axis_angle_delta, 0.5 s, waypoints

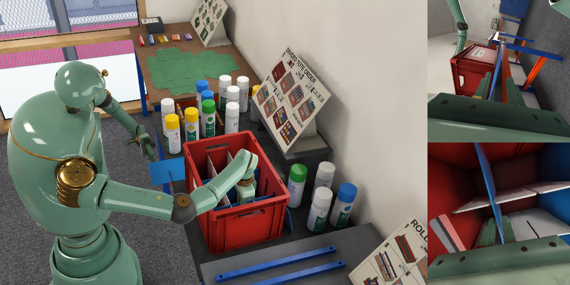R 620 -196 152, -1 0 -100, -6 100 0, 16. L 342 313 0, 22 -97 -1, 1 1 -100, 33. Base. Camera 269 -1116 1264, 19 74 -64, 97 -25 1

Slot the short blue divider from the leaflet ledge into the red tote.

right position: -0.3 -0.4 3.8; rotation: 0.44 -0.89 -0.09 0.3
left position: 0.6 -2.6 0.2; rotation: -0.21 0.69 0.69 0.7
base: 0.0 0.0 0.0
